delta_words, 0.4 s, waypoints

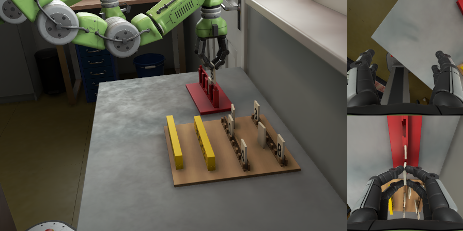R 89 434 1153, 0 100 0, 98 0 18, 0, tips 19 -9 146, 18 7 146, -18 8 146, -18 -8 146. L -235 416 1324, 0 100 0, 78 0 -62, 126, tips 18 74 147, 18 -74 147, -18 -74 147, -18 74 147. Base. Camera 1389, -4 47 88, 100 8 0

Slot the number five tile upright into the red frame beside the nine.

R left 1 down 10 near 1 cw 2t500508496i500487494m500486493r500513494 L right 0 tipaway 0 B500500500
